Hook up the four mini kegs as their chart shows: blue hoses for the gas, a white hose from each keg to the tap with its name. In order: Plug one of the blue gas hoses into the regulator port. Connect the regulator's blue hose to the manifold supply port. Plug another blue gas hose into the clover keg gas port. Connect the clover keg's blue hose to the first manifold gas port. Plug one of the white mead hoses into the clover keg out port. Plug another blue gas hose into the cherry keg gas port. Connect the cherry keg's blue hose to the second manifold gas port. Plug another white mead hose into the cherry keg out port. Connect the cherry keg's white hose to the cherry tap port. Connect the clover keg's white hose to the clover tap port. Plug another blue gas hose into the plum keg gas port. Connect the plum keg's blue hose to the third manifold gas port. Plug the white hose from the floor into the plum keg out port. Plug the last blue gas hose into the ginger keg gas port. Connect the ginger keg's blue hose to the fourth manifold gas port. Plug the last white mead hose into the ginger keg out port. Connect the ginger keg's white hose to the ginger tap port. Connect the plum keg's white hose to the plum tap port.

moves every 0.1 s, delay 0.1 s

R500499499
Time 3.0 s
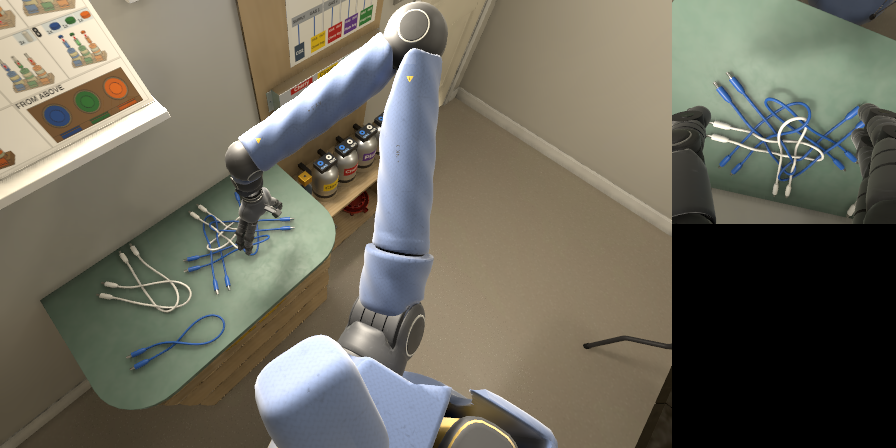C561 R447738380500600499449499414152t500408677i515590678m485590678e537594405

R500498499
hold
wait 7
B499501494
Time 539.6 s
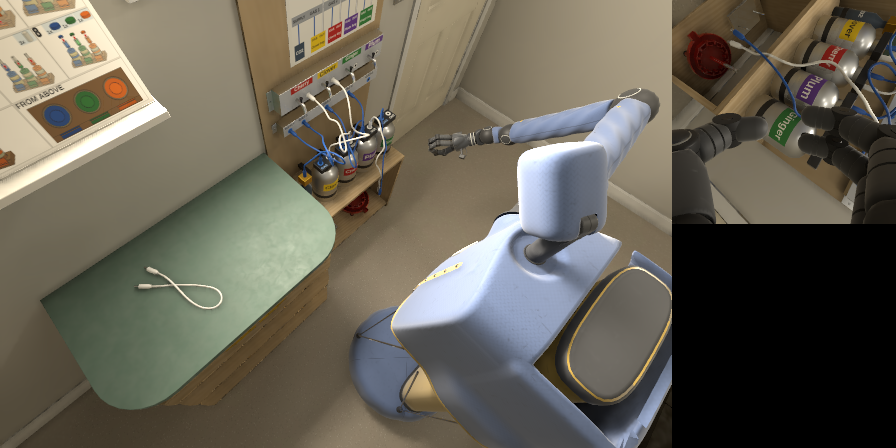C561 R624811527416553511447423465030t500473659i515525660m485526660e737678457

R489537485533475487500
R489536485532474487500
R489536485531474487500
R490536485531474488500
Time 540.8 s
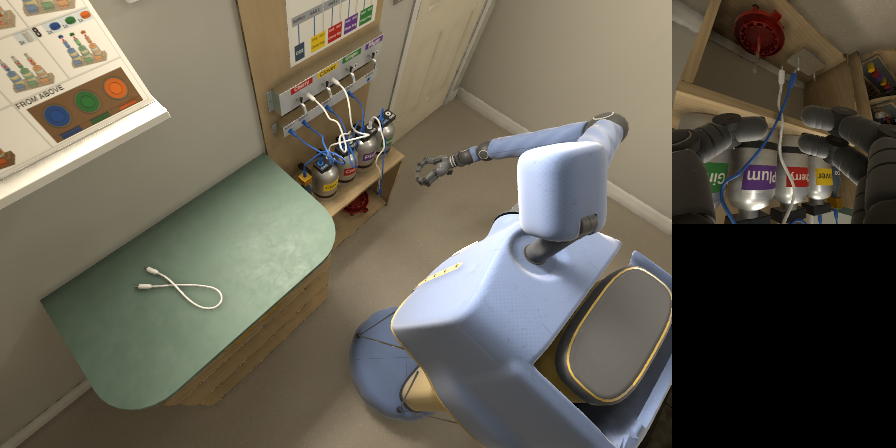C561 R616841516428568510486500401030t500473659i515525660m485526660e734698457

R486513497498506502500
R474526494497512503500
R465535494497516504500
R459543492496520504500e482562493
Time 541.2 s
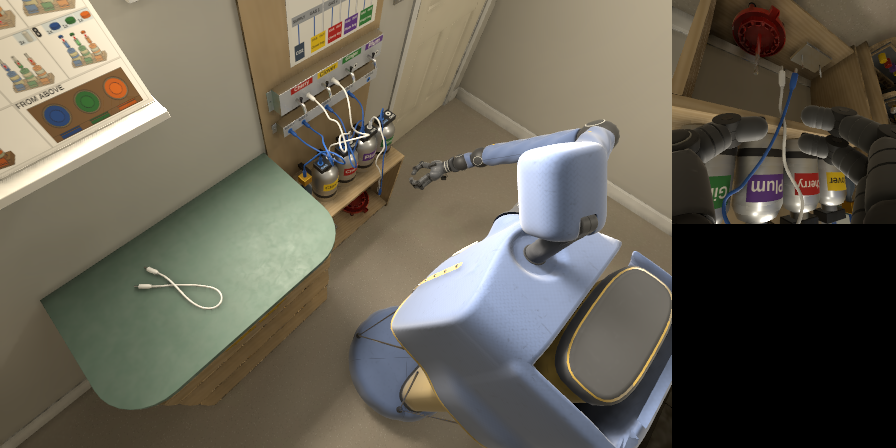C561 R606851514427566517472494404030t500473659i515525660m485526660e731712456

R456545492496521505500e478566491
R456544491496521505500e476567487
R460542491496519504500
R470531494497515503500
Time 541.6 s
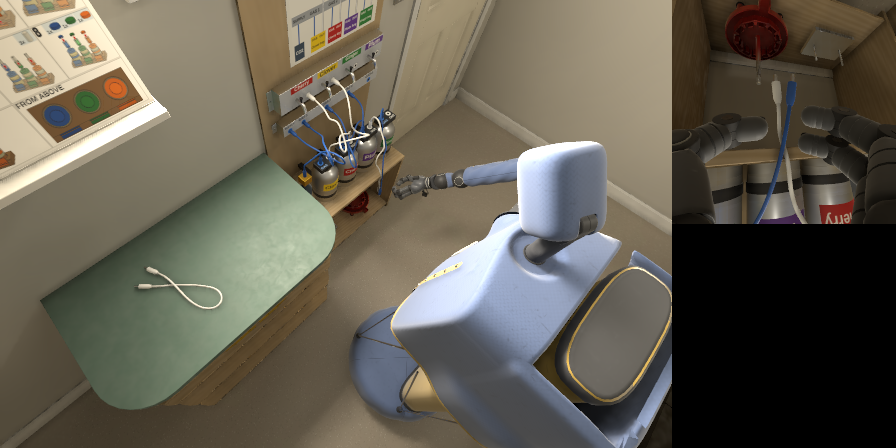C561 R591868512429564531450486415030t500473659i515525660m485525660e725732453

R480520496499511502500
R490508498500506501500
R496502498
hold
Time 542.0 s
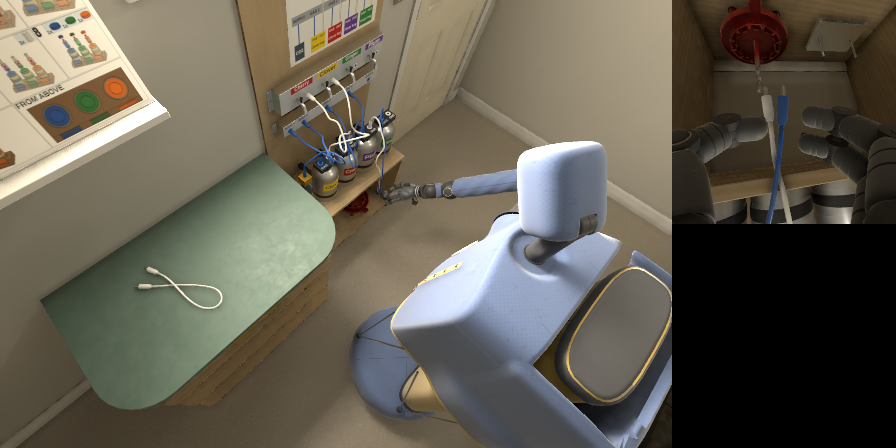C561 R584875511432563538440482422030t500473659i515525660m485525660e718746448

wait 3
R500498500
R500498501
hold
hold
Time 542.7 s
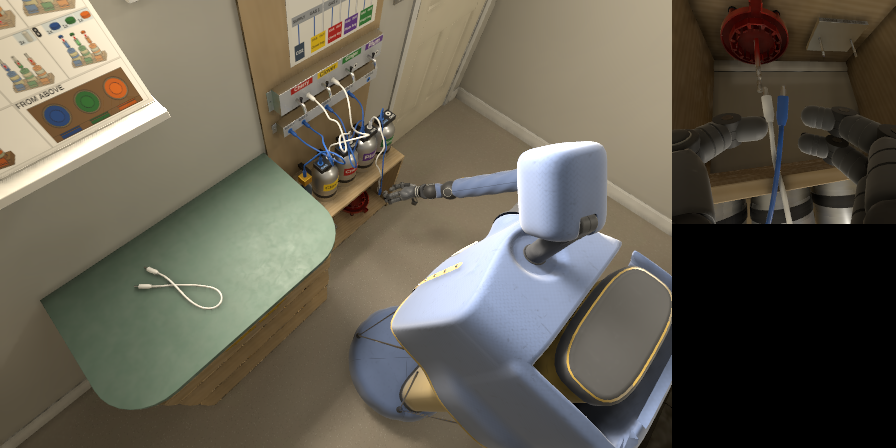C561 R584875511432563538440482422030t500473659i515525660m485525660e718747448

hold
R497501501t500501499i500499499m500499499
R493504504t500503499i500497499m500497499
R488507507500500499500t500501500i500499500m500499500
R485509509t500503499i500498499m500498499
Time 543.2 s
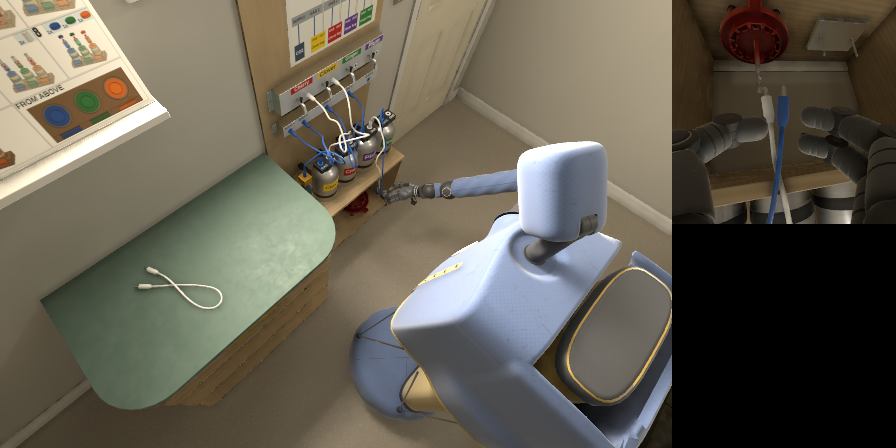C561 R582877512432562538440482422028t500474658i515525660m485525660e717748448

R484510510t500499501i500501501m500501501
R485509510
R487507508499500499500
R490505505
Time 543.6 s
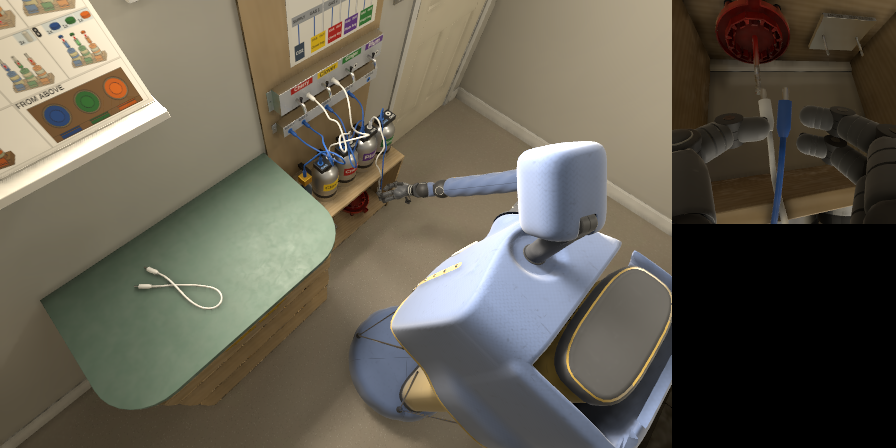C561 R576881516432563538440483422027t500474659i515524660m485524660e711754449

R495502503
Rt500505500i500496500m500496500
Ri500495500m500495500
Rt500505500i500495500m500495500
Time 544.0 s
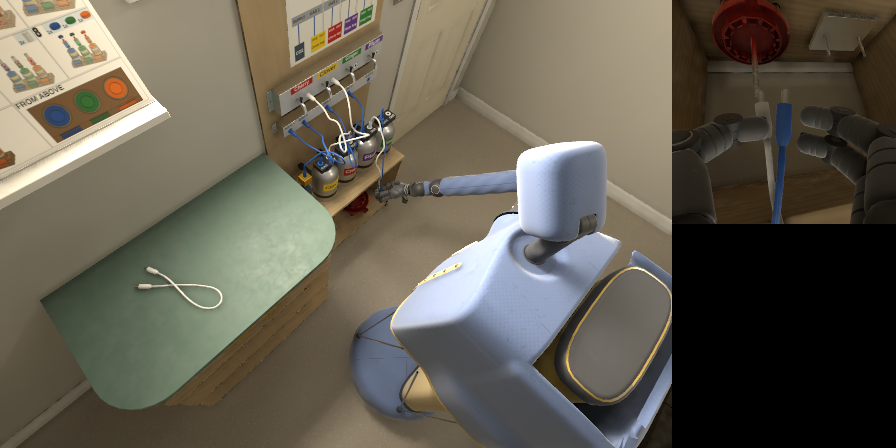C561 R573883518433564538440482422024t500476659i515523660m485523660e708756449

Rt500503500i500495500m500495500
Rt500503500i500495500m500495500
Rt500503500i500495500m500495500
Rt500504500i500495500m500495500
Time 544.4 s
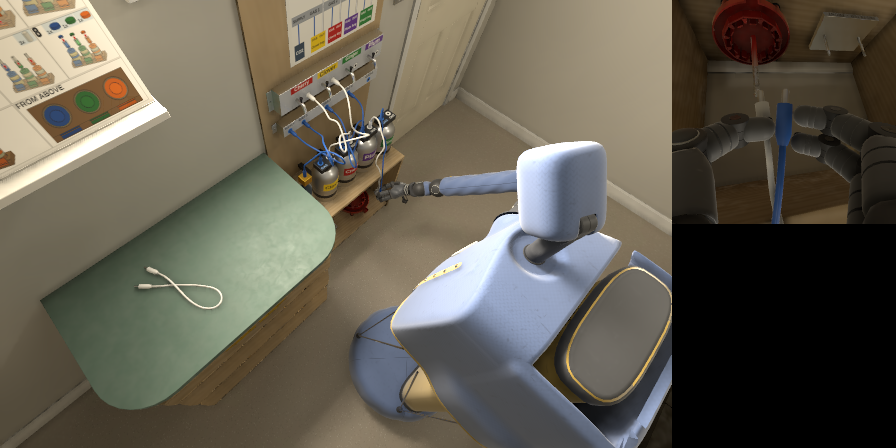C561 R573883518433564538440482422014t500481659i515517660m485517660e708756449

Rt500501500i500495500m500495500
Rt500499499i500500499m500498499
Rt500506496i500495497m500495497
Rt500514492i500490494m500491494
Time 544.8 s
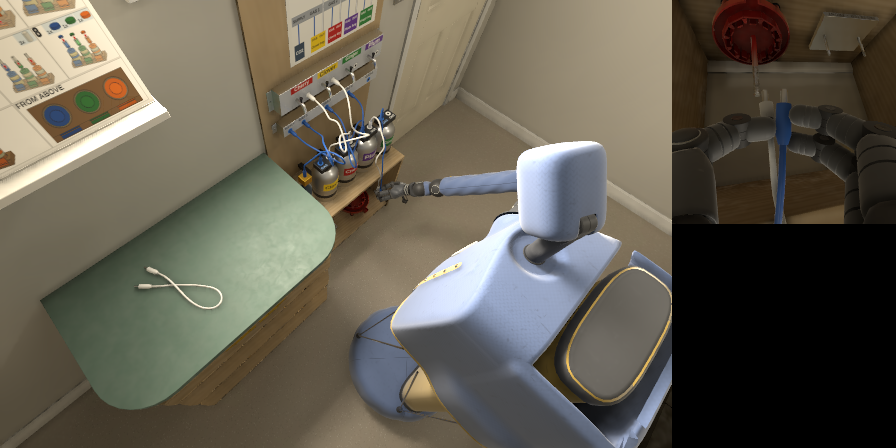C561 R573883518433564538440482422011t500481659i515514661m485513660e708756449

Rt500518489i500486492m500488493
Rt500516490m500487493
Rt500516491i500485492m500486493
Rt500513493i500487493m500488494
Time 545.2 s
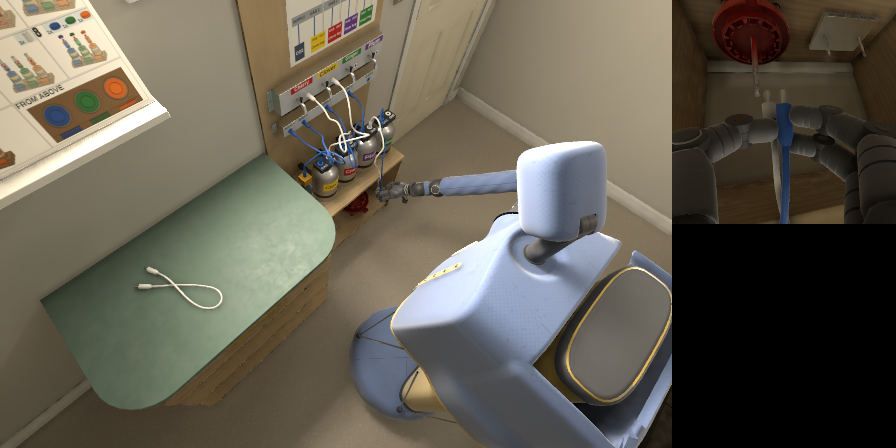C561 R573883518433564538440482422007t500484657i515514660m485513659e708756449

Rt500511494i500489494m500490495
Ri500488494
hold
hold
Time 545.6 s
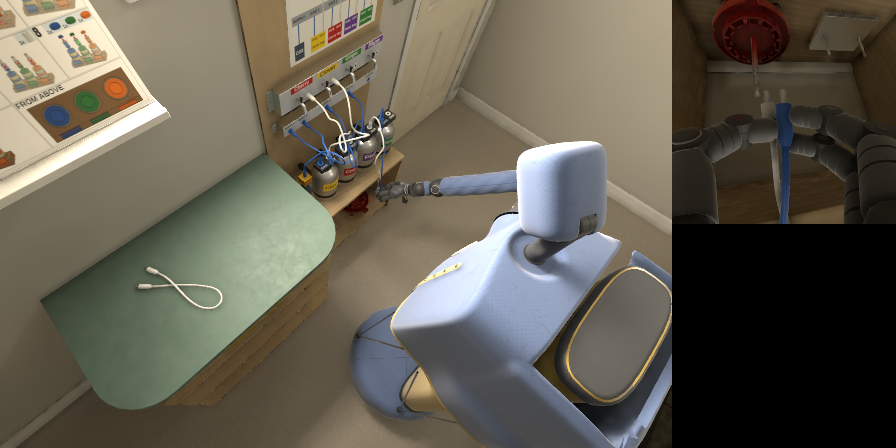C561 R573883518433564538440482422007t500484657i515514660m485513660e708756449

R504495497
R508492495
R515487491501500500500
R521483489502498500500
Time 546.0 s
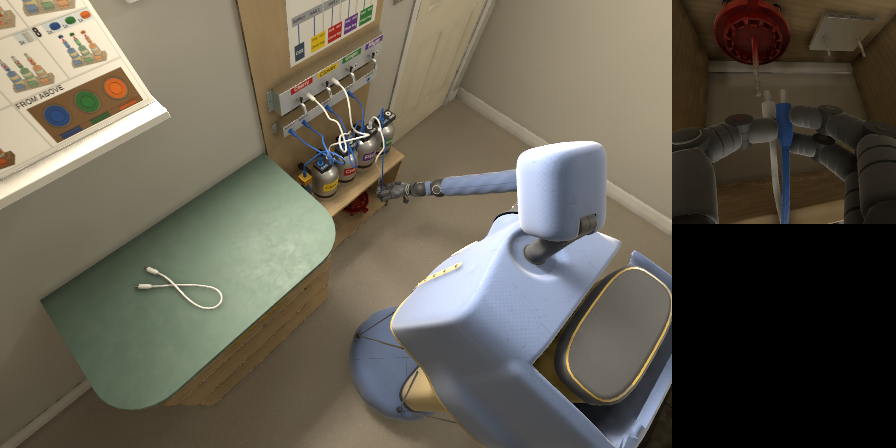C561 R575882517433564538440483422007t500484657i515514660m485513660e710755449

R526475491504494500500t500512494m500489495
R528469495507488500500
R529463501511481500500t500514492i500486492m500487493
R529458505515476500500t500516491i500485492m500486492
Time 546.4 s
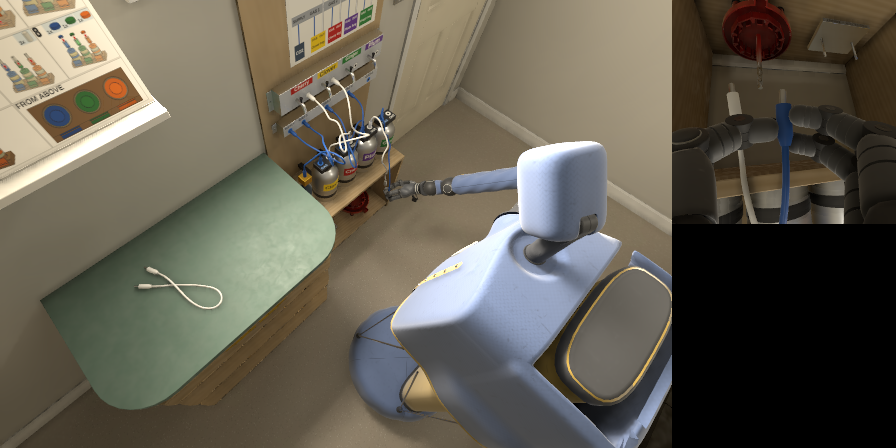C561 R586871514429562535449489415007t500484658i515514661m485513660e721739451

R530455508518473501500i500484491m500485492
R529454509519472502500
R529454510521472504500t500517490
R528453511522473505500
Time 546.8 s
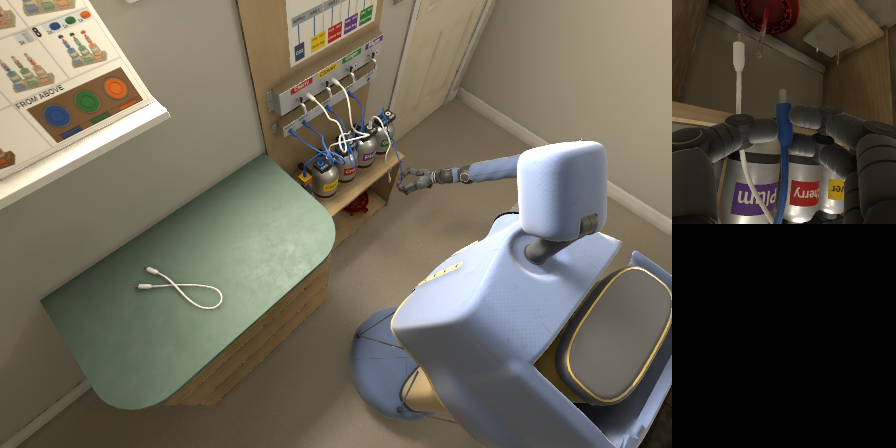C561 R597855516419554523479510403007t500484658i515514661m485512660e727724455

R526451513522475506500
R522446516522477507500
R517442518522479508500
R515439521522481509500
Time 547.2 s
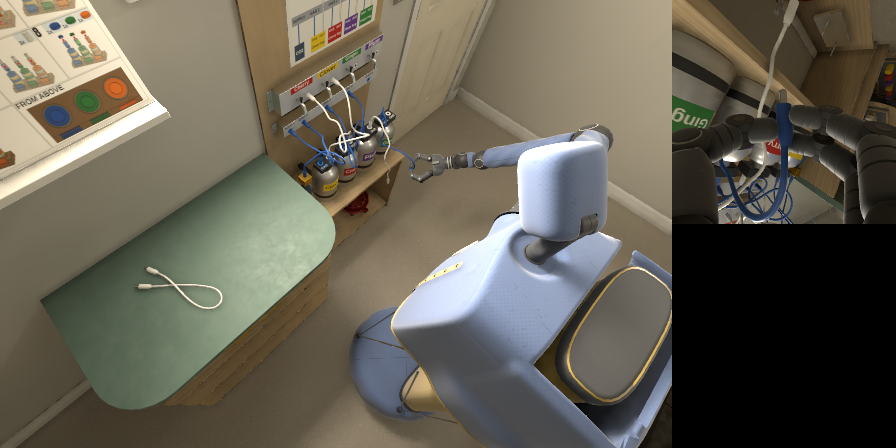C561 R607835522410543508511539409006t500484658i515514661m485513660e731709457

R513437522521483510500
R512436523521485511500
R511436524522486512500
R510437523522487513500
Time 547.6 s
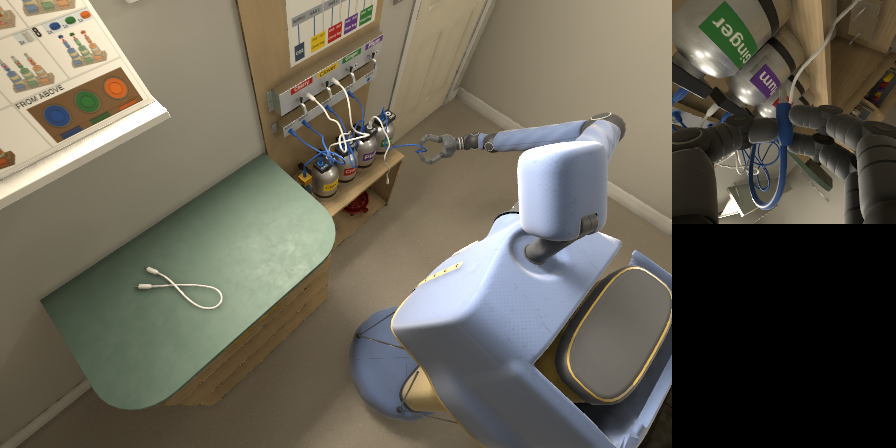C561 R613807531404528496524570433006t500484658i515514661m485513660e733697458

R505439524522488513500
R497444525521489513500
R482449528519491512500
R470455530518493512500
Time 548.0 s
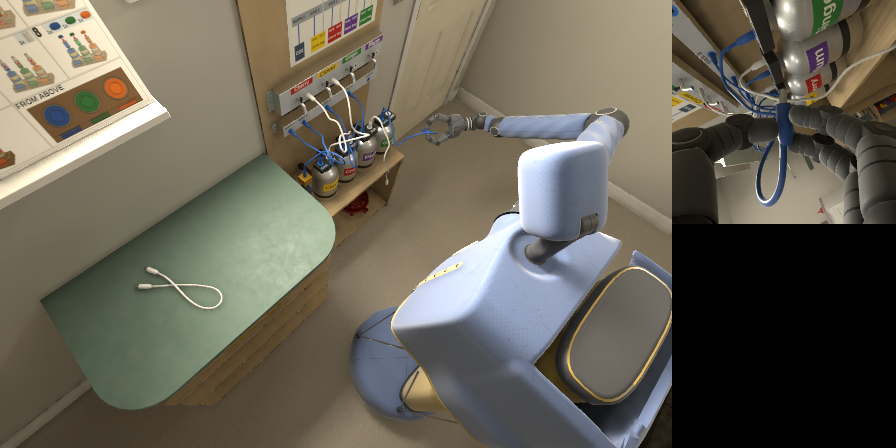C561 R614783541402514486519590461006t500484657i515514661m485513660e731698460

R462463530515495511500t500515491m500486492
R459470528513496509500t500512494i500488494m500489494
R455473528511497507500i500487493e467532519
R449476531509498506500t500513493e461533521
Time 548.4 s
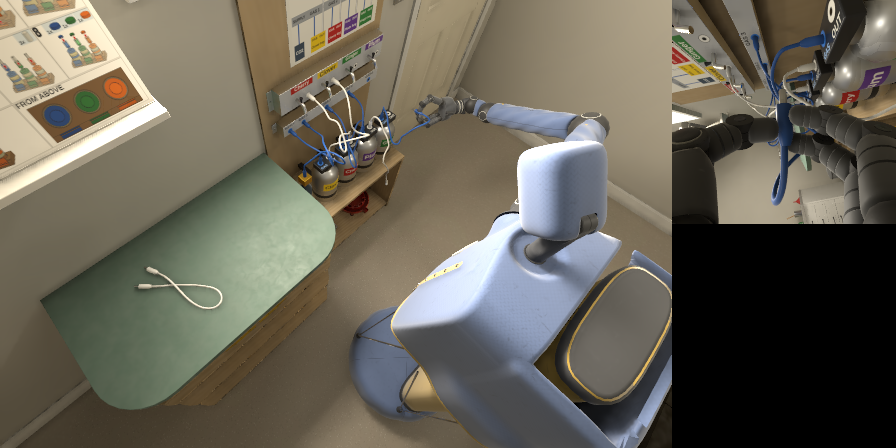C561 R601770552402504481508597479007t500484658i515514661m485513660e724706465

R445482533506499504500t500514492i500486492m500487493e453533524
R444487534503500502500t500516491i500485492m500486492e446528527
R446490532t500517490i500484491m500485491e443520528
R450493530e442512528
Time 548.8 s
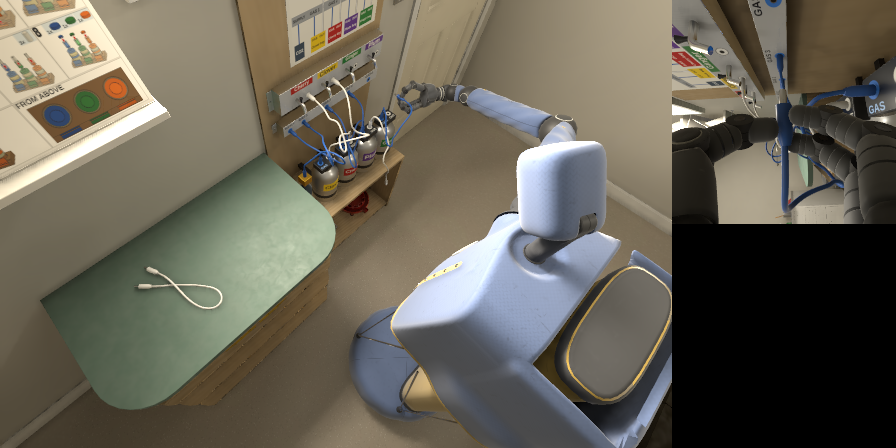C561 R576762567402499478501599488006t500484658i515514661m485513660e700719476

R456493528501501499500
R465495524
R474496519
R485498513
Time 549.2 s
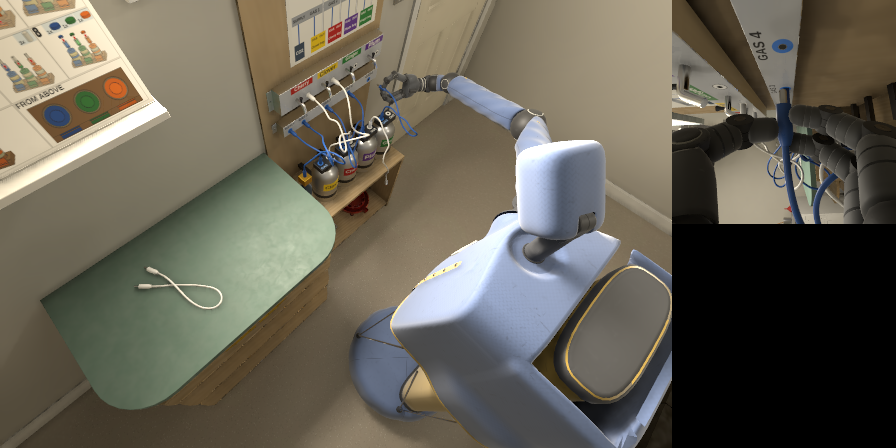C561 R558761578402499478501599489006t500484658i515514661m485513660e681720485

R492498507
R497498502t500515492i500485492m500486493
Rt500512494i500488494m500489495
hold
